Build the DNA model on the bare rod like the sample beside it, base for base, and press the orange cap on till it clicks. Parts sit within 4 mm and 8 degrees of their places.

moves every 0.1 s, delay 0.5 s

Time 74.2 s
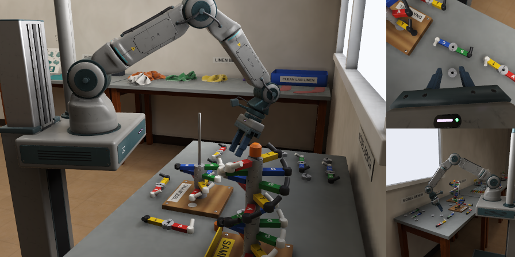C516 R533602528454588486471500596043e504485519

R500512500
R500524500500499499500
R500527500
R499521500500500500500
R499512500
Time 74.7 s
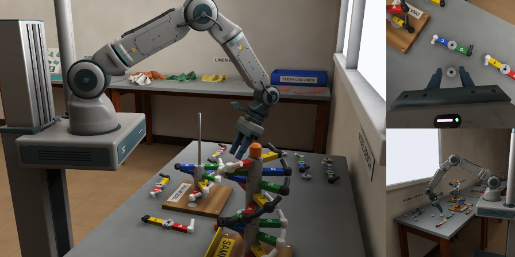C516 R533603528454588486471500596043e504486519

hold
hold
R500500500500500500460
R500500500500500500460
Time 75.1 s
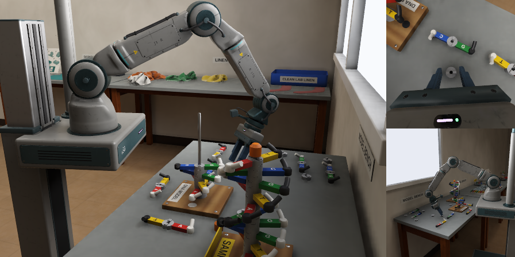C516 R533612528455588486471500596043e507492520

R500500500500500500460
hold
hold
hold
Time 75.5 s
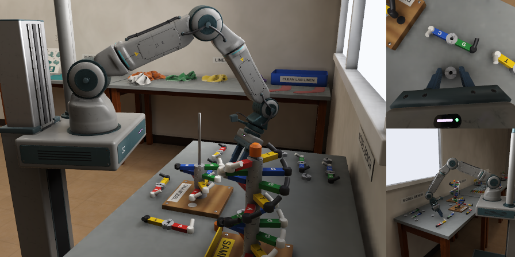C516 R533614528455588486471500596043e507493520

R499488499
R498474496
R494461488500498500500
R490454479500496500500
R486450470500494500500
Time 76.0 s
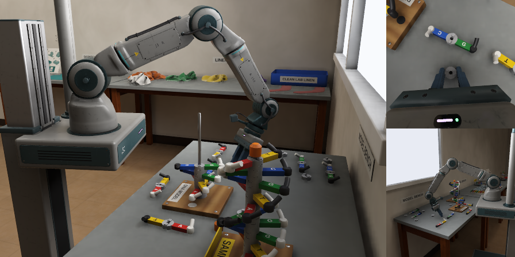C516 R533614528455588486471500596029e507493520

R483449464500494500500
R481450461500493501500
R481452460500493501500
R480453459499493501500
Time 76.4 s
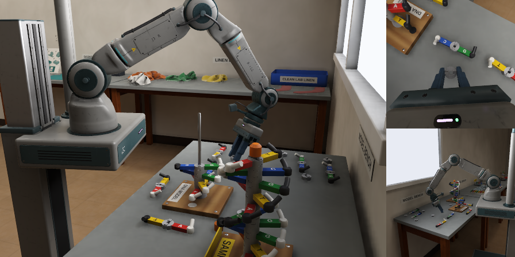C516 R531600524456588485468500595029e501481517

R479454458499493501500
R478454458499492501500
R478456459500492500500
R476462460500493500500
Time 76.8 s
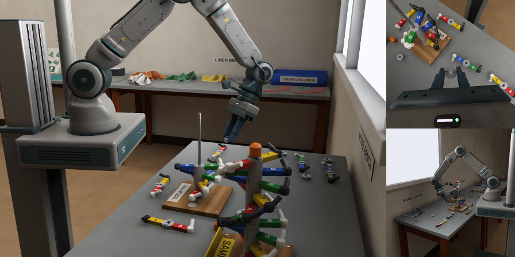C516 R523578508457589481459500591029e487463510

R474469462500494501500
R475478468499496501500
R478486475499497500500
R484492483500497500500
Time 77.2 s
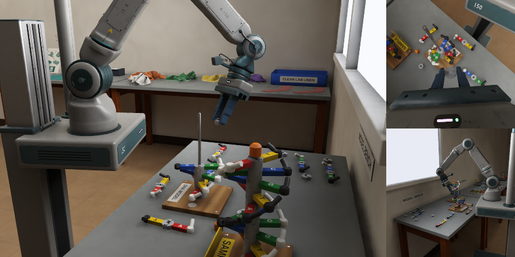C516 R514559490460588476449500586029e470450505

R490496489
R496498495
hold
hold
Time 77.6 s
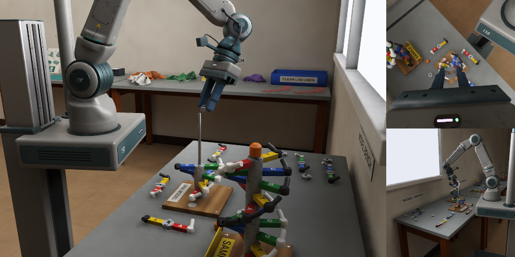C516 R504549476462588473443500582029e457444503

hold
hold
R500502500
R501504500
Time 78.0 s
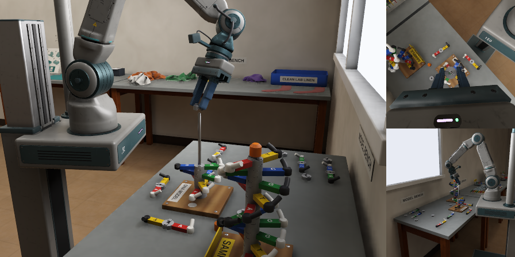C516 R501548473462588473442500581029e454443503

R501506500
R500506500
R499507500
R500509500
R500516500
R500524500
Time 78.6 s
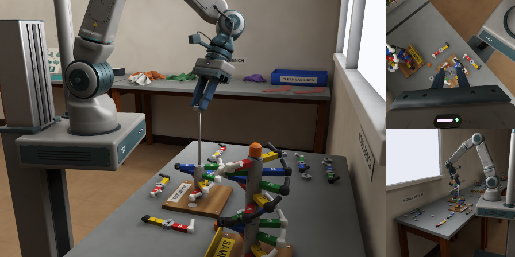C516 R502549473462588473442500581029e455443502

R500536500
R500545500
R500549500
R500548500
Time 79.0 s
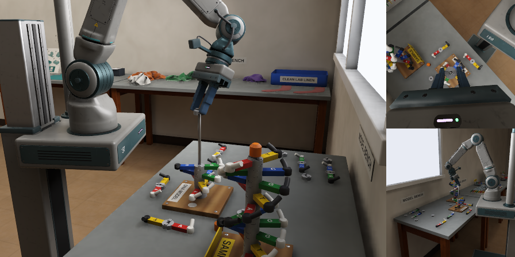C516 R501552473462588473442500581029e458444502

R500541500
R500532500
R500522500
R500514500
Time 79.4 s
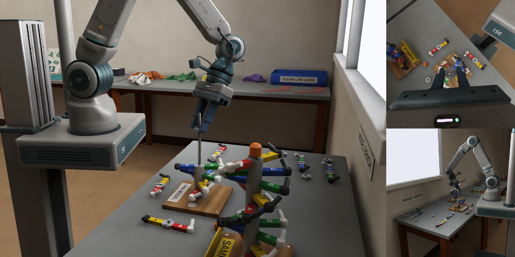C516 R501569473462588473442500581029e469451499

R500507500
hold
hold
R500500500500500500514
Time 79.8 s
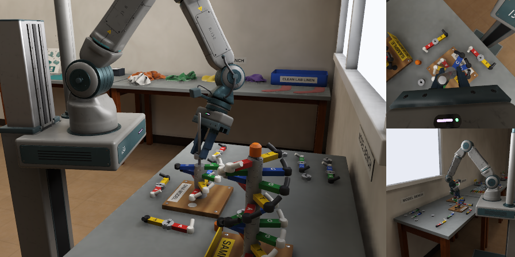C516 R501585473461588473442500581029e479458498

hold
hold
hold
hold
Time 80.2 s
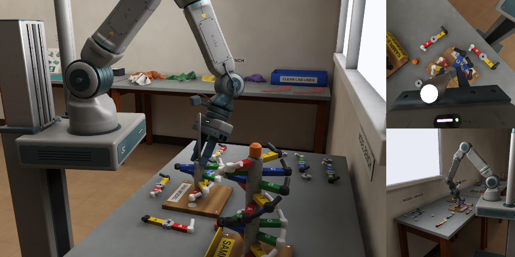C516 R501588473462588473442500581029e481459497

hold
R504490504
R509480508499499500500
R514475517499495501500
R517477527499491502500
R518484538497485503500
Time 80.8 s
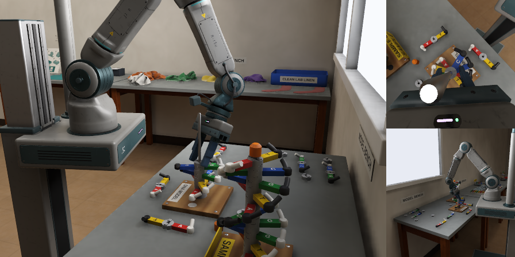C516 R501588473462588473442500581043e481459497

R515494546496479504500
R511506550495475504500e511507529
R507517550494475504500
R504525548494475503500
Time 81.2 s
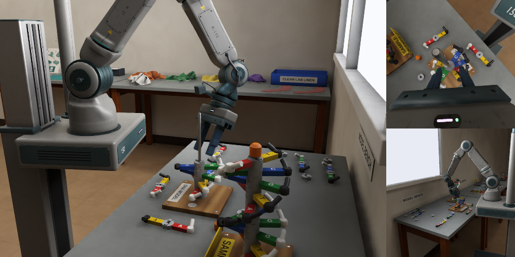C516 R507579480463588469436500577043e477455502

R503530547495476503500
R502533541495479502500
R502534533496483501500
R501531524497487501500
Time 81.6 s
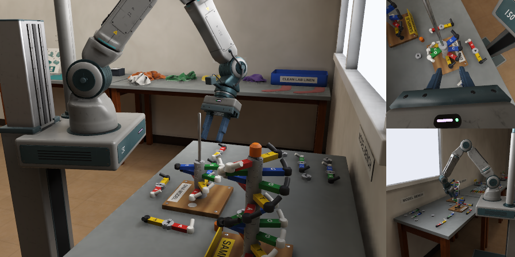C516 R512580500471583452414500552043e481458515

R501526517499491500500
R501520509500495500500
R500513503500498500500
R500506501
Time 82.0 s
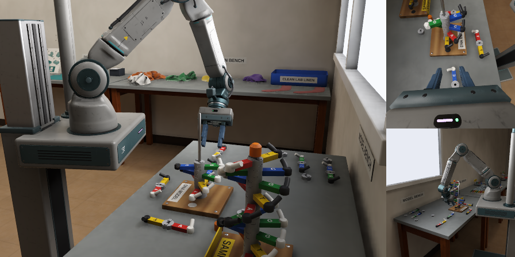C516 R512594518486578439403500523043e489468531

R500502500
hold
hold
hold
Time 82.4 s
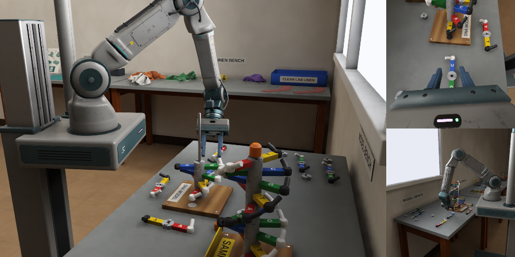C516 R513603523491577436401500514043e493476537

R500512500
R499524500
R500527500
R500521500500499500500
R499511500
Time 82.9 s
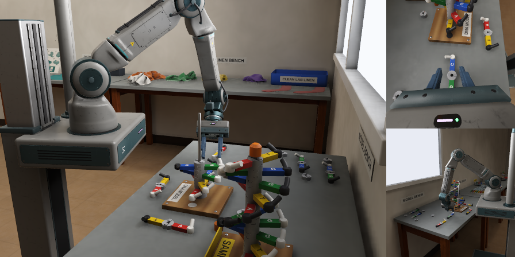C516 R513603523491577436401500514043e493476537

hold
hold
R500500500500500500460
R500500500500500500460
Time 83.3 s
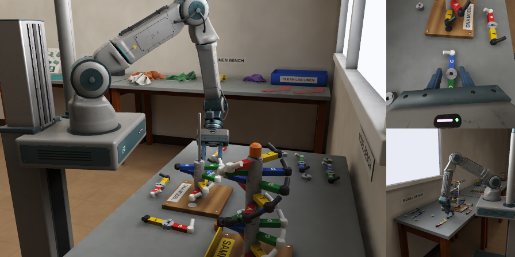C516 R513613523491577436401500514043e498484540

R500500500500500500471
hold
hold
hold
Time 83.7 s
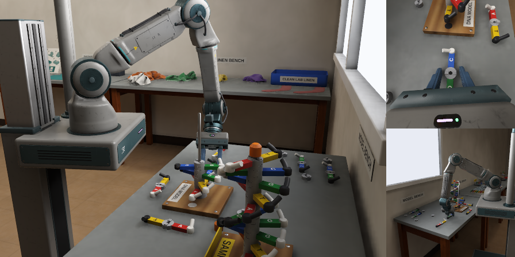C516 R512614523491577436401500513029e498484541

R500488499500502500500
R500475497500506500500
R499465491500516500500
R498461486500526500500
R498461483500533500500
R497464482500536500500
R498467481500538500500
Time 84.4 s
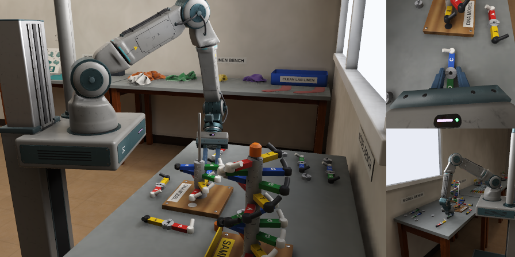C516 R513610523490577436401500515028e496481539

R498468481500538501500
R498469482500538501500
R498470483500538500500
R498472483500538500500
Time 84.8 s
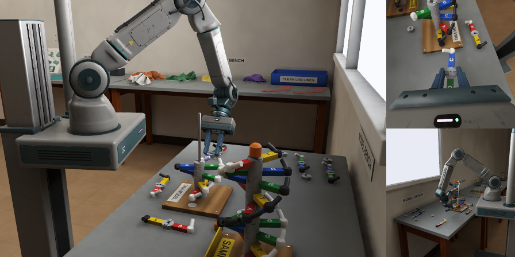C516 R512594517467577445415501552028e493471525

R499473483500539500500
R499474483500539500500
R500474483501538500500
R499475483501538500500
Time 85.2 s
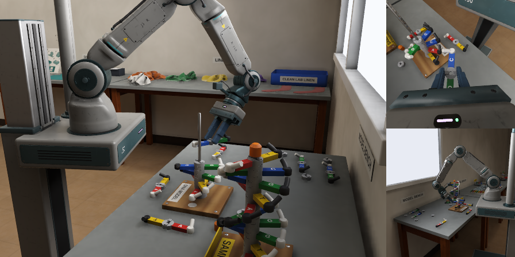C516 R511581509442577471456500590028e490466512

R500475483500538500500
R501474482500538500500
R501474481500538500500
R500474480500538500500
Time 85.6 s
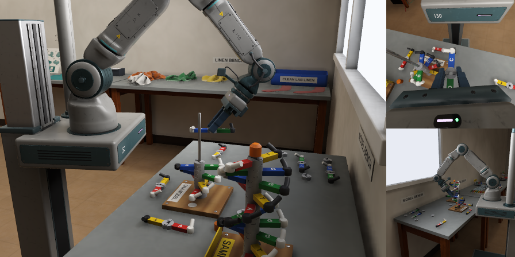C516 R511569502436577507512500599028e484462501

R500475480500538500500
R499477480501538500500
R498479479501539500500
R496483480500539500500
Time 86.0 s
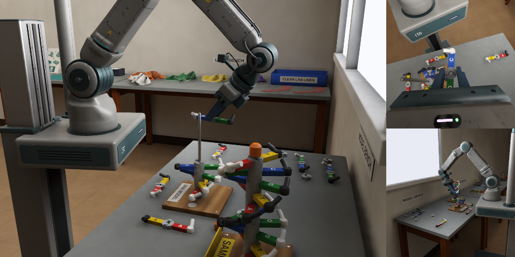C516 R512558495450577540563500577028e475456493

R494487481500538500500
R492493483500538500500
R491498484500538500500
R490503488500537500500
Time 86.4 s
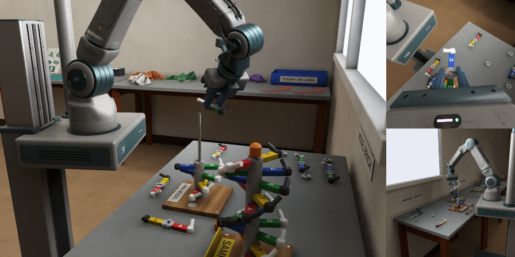C516 R512548486480576561595500531028e463449490

R490506491500534499500
R491507495500528500500
R492506497499522500500
R495505499499515500500
